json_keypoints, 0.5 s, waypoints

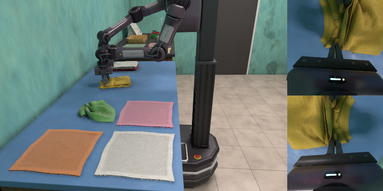R 567 -3 794, -2 10 -99, 97 24 0, 4. L 547 119 794, 2 -10 -99, -97 -23 0, 3. Base. Camera 136 1409 1285, 11 -91 -41, -99 -10 -4
{"right": {"points": [570.2, -14.8, 913.6, 555.3, -5.4, 794.2, 579.1, 0.4, 794.2]}, "left": {"points": [543.9, 131.4, 913.4, 535.6, 116.5, 794.0, 558.0, 121.9, 794.1]}, "base": [0.0, 0.0, 0.000]}

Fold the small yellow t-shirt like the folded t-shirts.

{"right": {"points": [570.0, -14.7, 911.6, 557.5, -4.9, 792.2, 576.9, -0.2, 792.2]}, "left": {"points": [545.6, 131.5, 911.4, 539.1, 117.1, 792.0, 558.6, 121.7, 792.1]}, "base": [-0.8, -0.1, 0.000]}
